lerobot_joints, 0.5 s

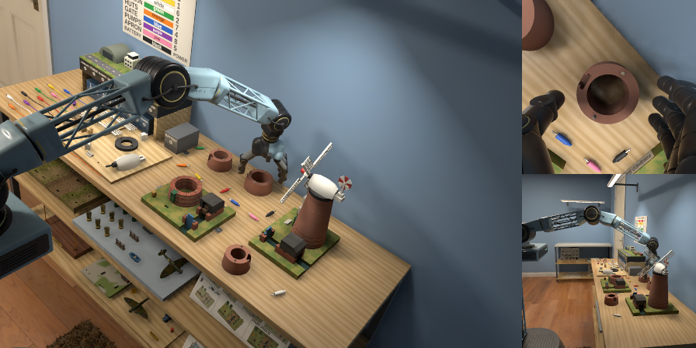R joints 5 71 -14 49 26 54 26, 999 -137 79, 17 12 -98, 65 -76 2, 124, tips 0 -75 176, 30 73 178, 0 73 178, -30 73 178. Torso joints 578. Base. Camera -250 -865 1106, 70 41 -58, 60 -78 18
{"j1.pos": 5.4, "j2.pos": 70.9, "j3.pos": -13.6, "j4.pos": 48.9, "j5.pos": 26.2, "j6.pos": 54.5, "j7.pos": 26.2, "grip.pos": 82, "thumb_x.pos": 0.0, "thumb_y.pos": -74.5, "thumb_z.pos": 176.1, "index_x.pos": 30.3, "index_y.pos": 73.0, "index_z.pos": 178.3, "middle_x.pos": 0.0, "middle_y.pos": 73.1, "middle_z.pos": 178.1, "ring_x.pos": -30.3, "ring_y.pos": 72.8, "ring_z.pos": 178.1, "t1.pos": 578.3, "forward.pos": 0.0, "left.pos": 0.0, "turn_left.pos": 0.0}

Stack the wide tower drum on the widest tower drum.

{"j1.pos": 5.9, "j2.pos": 73.5, "j3.pos": -12.8, "j4.pos": 47.6, "j5.pos": 26.6, "j6.pos": 53.1, "j7.pos": 25.7, "grip.pos": 82, "thumb_x.pos": 0.0, "thumb_y.pos": -74.7, "thumb_z.pos": 176.0, "index_x.pos": 30.3, "index_y.pos": 72.4, "index_z.pos": 178.2, "middle_x.pos": 0.0, "middle_y.pos": 73.2, "middle_z.pos": 178.0, "ring_x.pos": -30.3, "ring_y.pos": 72.7, "ring_z.pos": 178.1, "t1.pos": 578.4, "forward.pos": 0.0, "left.pos": 0.0, "turn_left.pos": 0.0}
